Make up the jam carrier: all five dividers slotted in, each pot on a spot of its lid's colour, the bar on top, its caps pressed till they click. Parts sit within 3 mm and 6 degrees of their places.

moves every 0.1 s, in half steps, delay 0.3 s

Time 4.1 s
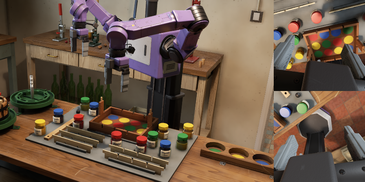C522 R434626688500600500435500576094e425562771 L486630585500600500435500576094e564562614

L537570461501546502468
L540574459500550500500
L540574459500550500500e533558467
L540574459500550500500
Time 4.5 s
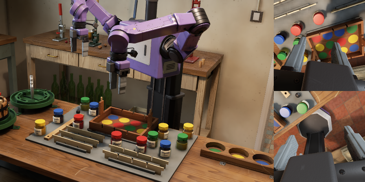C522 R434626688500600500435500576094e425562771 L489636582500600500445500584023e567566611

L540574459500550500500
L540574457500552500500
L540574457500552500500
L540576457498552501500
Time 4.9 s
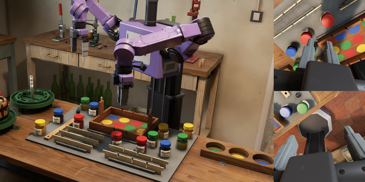C522 R434626688500600500435500576094e425562771 L494646576500600500466500594022e570573607

L540576459498552501500
L540574459498550501500
L540574459500550500500
L541576456500550500500e514548487
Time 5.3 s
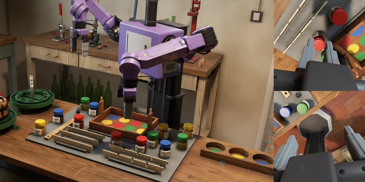C522 R434626688500600500435500576094e425562771 L501658569500600501496499600022e575583603

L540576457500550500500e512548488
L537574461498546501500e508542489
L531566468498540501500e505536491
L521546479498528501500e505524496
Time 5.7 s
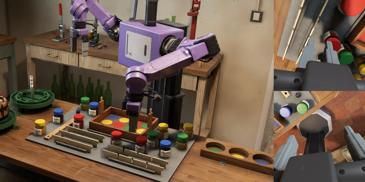C522 R434626688500600500435500576094e425562771 L506668564500600501519499598022e577588602

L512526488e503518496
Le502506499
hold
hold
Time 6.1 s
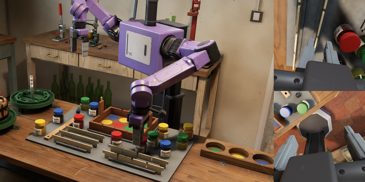C522 R434626688500600500435500576094e425562771 L511679558500600501540500592022e578594600

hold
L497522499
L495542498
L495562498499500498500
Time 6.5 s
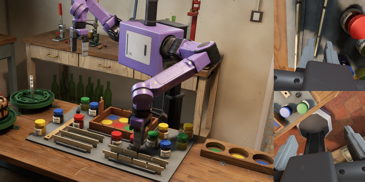C522 R434626688500600500435500576094e425562771 L512680558500600500542500591022e578594600

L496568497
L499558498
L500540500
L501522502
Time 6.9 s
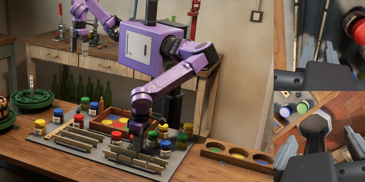C522 R434626688500600500435500576094e425562771 L511686557500600500542500591022e576595599

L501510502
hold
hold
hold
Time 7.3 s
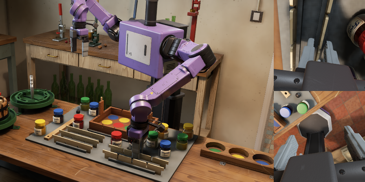C522 R434626688500600500435500576094e425562771 L511692557500600500542500591022e572597598

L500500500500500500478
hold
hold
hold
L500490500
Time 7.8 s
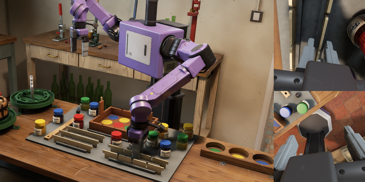C522 R434626688500600500435500576094e425562771 L511693557500600500542500591021e572597598

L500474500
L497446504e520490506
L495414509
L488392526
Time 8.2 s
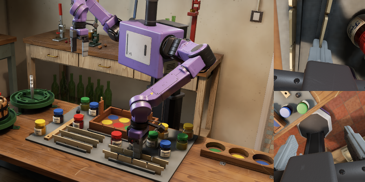C522 R434626688500600500435500576094e425562771 L511692557500600500543500591003e572597598

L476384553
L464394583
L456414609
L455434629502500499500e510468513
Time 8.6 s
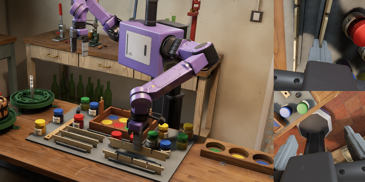C522 R434626688500600500435500576094e425562771 L510680559500600500542500591003e577593600

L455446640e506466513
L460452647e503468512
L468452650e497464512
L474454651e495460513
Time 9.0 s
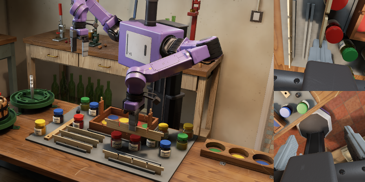C522 R434626688500600500435500576094e425562771 L504667575500600499542501591003e580588602

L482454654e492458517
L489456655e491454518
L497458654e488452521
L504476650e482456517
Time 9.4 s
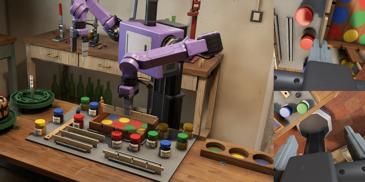C522 R434626688500600500435500576094e425562771 L499661594500600499542501591003e580583604

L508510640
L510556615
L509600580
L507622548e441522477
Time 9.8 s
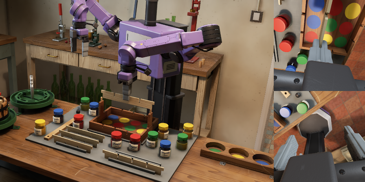C522 R434626688500600500435500576094e425562771 L498654619500600499542501591003e577575607

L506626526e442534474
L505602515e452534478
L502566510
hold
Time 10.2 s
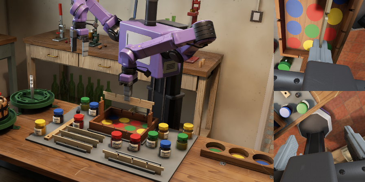C522 R434626688500600500435500576094e425562771 L499665631501600499542500591003e571574606

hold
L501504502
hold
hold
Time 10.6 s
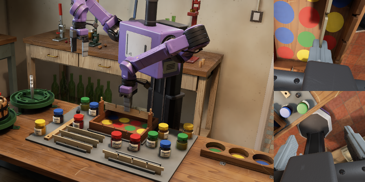C522 R434626688500600500435500576094e425562771 L499677632500600500542500591003e565578603

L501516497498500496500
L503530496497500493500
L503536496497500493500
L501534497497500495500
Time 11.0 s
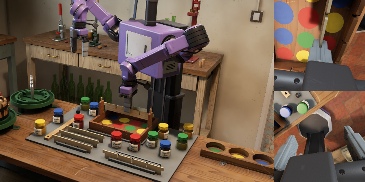C522 R434626688500600500435500576094e425562771 L500678632500600500542500591003e564579603

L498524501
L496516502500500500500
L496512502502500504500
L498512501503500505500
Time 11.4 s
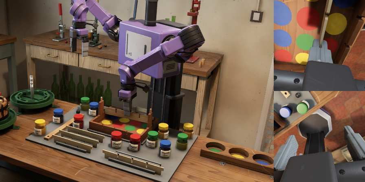C522 R434626688500600500435500576094e425562771 L500683632504600499542500591003e560579603

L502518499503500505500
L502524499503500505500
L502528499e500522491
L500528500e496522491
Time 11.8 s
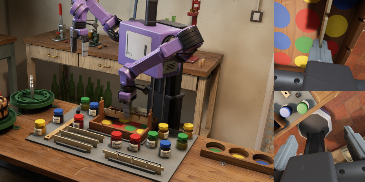C522 R434626688500600500435500576094e425562771 L499685632502600500542500591003e559581602

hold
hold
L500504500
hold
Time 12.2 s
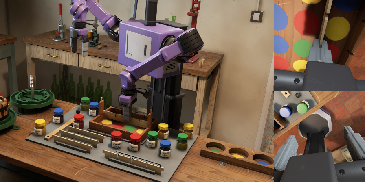C522 R434626688500600500435500576094e425562771 L500690632500600500542500591003e558584601

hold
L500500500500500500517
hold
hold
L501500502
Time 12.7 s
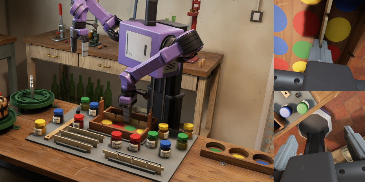C522 R434626688500600500435500576094e425562771 L500690632500600500542500591004e558584601

L500494500
L501470497
L501442488
L504432456
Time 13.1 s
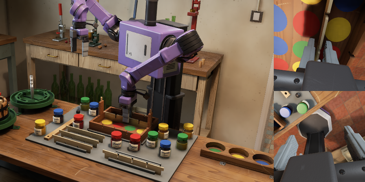C522 R434626688500600500435500576094e425562771 L499690632500600500542500591020e558584601

L507438417e583500507
L510456385e583522503
L512474364500500500503
L513486353
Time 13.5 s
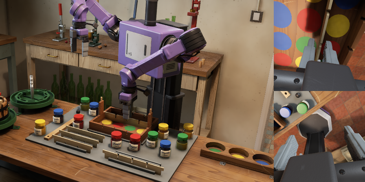C522 R434626688500600500435500576094e425562771 L500683629500600500542500591020e566581602

L514492350
L514492350
L514494350e514524496
L513496348e504522494
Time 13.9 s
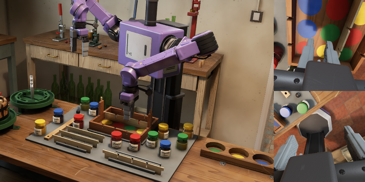C522 R434626688500600500435500576094e425562771 L501678609500600501542500591023e577586602

L513498348e491520491
L513500348e480516490
L513502348e465514487
L513508348e456518485
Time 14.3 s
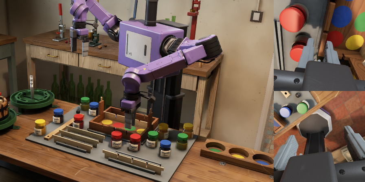C522 R434626688500600500435500576094e425562771 L503677587500600501542499591023e578589602

L512512351
L510512365
L508512386
L505508420
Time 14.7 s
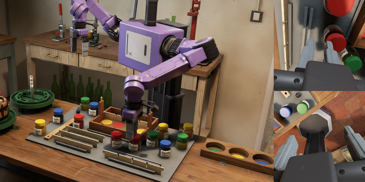C522 R434626688500600500435500576094e425562771 L505678567500600501542499591023e575591600

hold
hold
hold
hold
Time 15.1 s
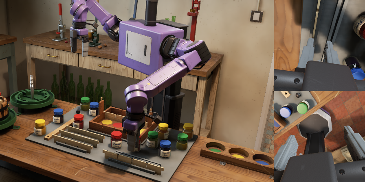C522 R434626688500600500435500576094e425562771 L506679548500600501542499591023e566594598

hold
L500522500
L500542500
L500562500
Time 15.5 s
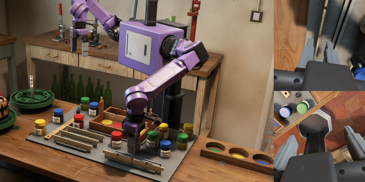C522 R434626688500600500435500576094e425562771 L506680546500600500542500591023e565595598

L499566498
L500556500
L500540500
L500524500
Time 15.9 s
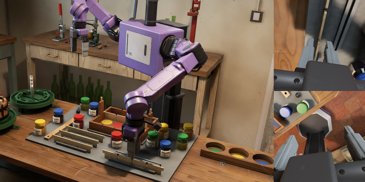C522 R434626688500600500435500576094e425562771 L506685546500600500542500591023e564596597

hold
hold
hold
hold
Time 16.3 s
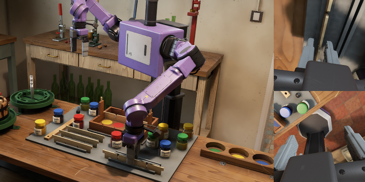C522 R434626688500600500435500576094e425562771 L506692546500600500542500591023e561599597

L500498500500500500477
hold
hold
L500500500
L500492500
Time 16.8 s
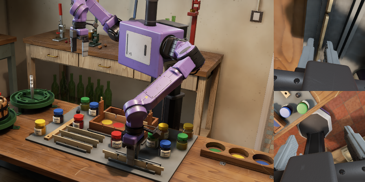C522 R434626688500600500435500576094e425562771 L506692546500600500542500591005e561599597

L500476500
L500450504e520480504
L499422512e532470507
L495408536e543460511
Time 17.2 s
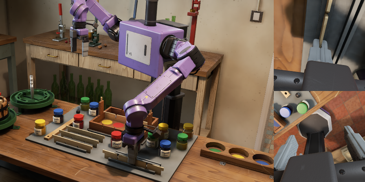C522 R434626688500600500435500576094e425562771 L506692546500600500543500591003e561599597

L487410570e551454516
L480422604e554456517
L475434626
L475448640
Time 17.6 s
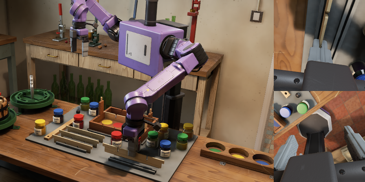C522 R434626688500600500435500576094e425562771 L506681548500600500542500591003e567594598

L475466644
L475482649
L474492651e510478511
L473498654e497478508
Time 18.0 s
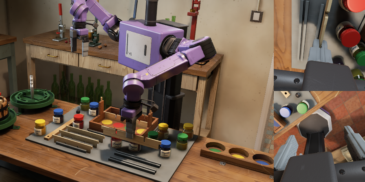C522 R434626688500600500435500576094e425562771 L502671566500600499542501591003e574588601

L473500654e486474507
L474506651e472470506
L474518647e458470504
L477534635e445478501
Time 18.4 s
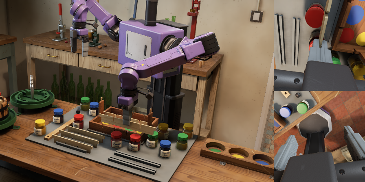C522 R434626688500600500435500576094e425562771 L498670588500600499542501591003e575584603

L481550615e439486498
L487548586e448492498
L493536552e463500497
L497518526e484500499
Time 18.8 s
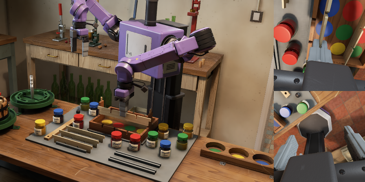C522 R434626688500600500435500576094e425562771 L494672609500600499542501591003e568580603

Le495502498
hold
hold
hold
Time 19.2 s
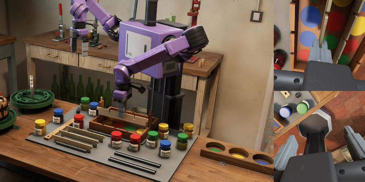C522 R434626688500600500435500576094e425562771 L493677618500600500542500591003e564580603

L502516499497500495500
L502532499497500493500
L502540499496500491500
L500536500
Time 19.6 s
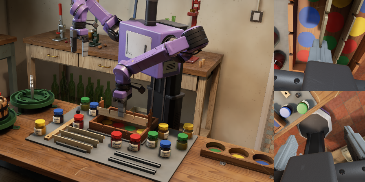C522 R434626688500600500435500576094e425562771 L493678618500600500542500591003e563580603

L498526501499500498500
L496516502
L497512504502500504500
L498512501503500505500
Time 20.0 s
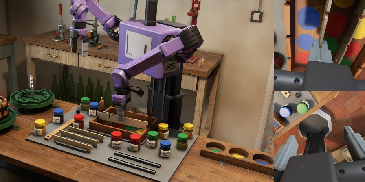C522 R434626688500600500435500576094e425562771 L493683618504600498542500591003e558580602

L499518503503500505500
L500524500503500505500
L500528500e503520492
L500528500
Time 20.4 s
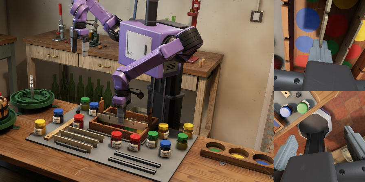C522 R434626688500600500435500576094e425562771 L493685618502600499542500591003e558582602

L500520500
hold
hold
hold
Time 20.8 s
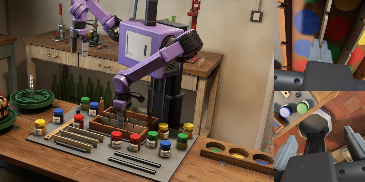C522 R434626688500600500435500576094e425562771 L493689618500600500542500591003e558584601

L500502500500500500517
hold
hold
hold
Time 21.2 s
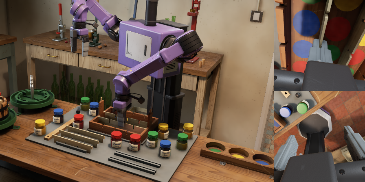C522 R434626688500600500435500576094e425562771 L493690618500600500542500591006e558584601

L500494500
L497466499
L487438495
L454432477
L417444459e453486509
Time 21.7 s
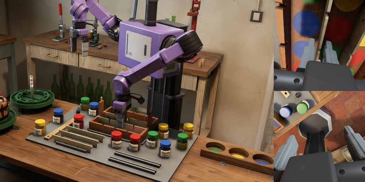C522 R434626688500600500435500576094e425562771 L493690618500600500542500591020e558584601

L385466443e418504505
L366484435500500500516e399520505
L359496431
L359500431
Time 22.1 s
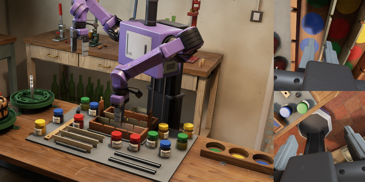C522 R435626688500600500435500576094e425562771 L486681614500600500542500591020e554581602

L371500437
L389500446
L423500463
hold
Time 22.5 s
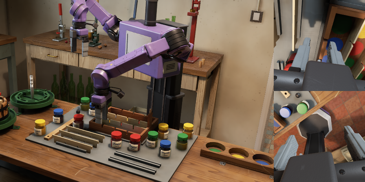C522 R434626688500600500435500576094e425562771 L466680604501600500542499591036e537585604

hold
L494500496
hold
hold
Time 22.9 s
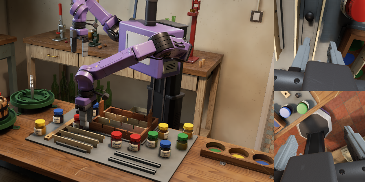C522 R434626688500600500435500576094e425562771 L454680599501600500542499591036e529589606

hold
L500522500500500500486e498516496
L500542500e493530494
L502562499e489538494
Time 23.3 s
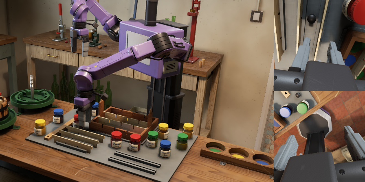C522 R434626688500600500435500576094e425562771 L453680598500600500542500591036e529589606

L501566497
L502558499
L500542500
hold
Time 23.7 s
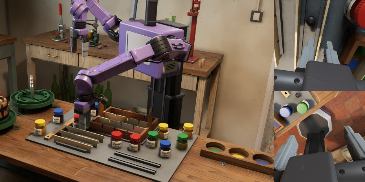C522 R434626688500600500435500576094e425562771 L453687598500600500542500591022e528594606

hold
hold
hold
L500500500500500500478
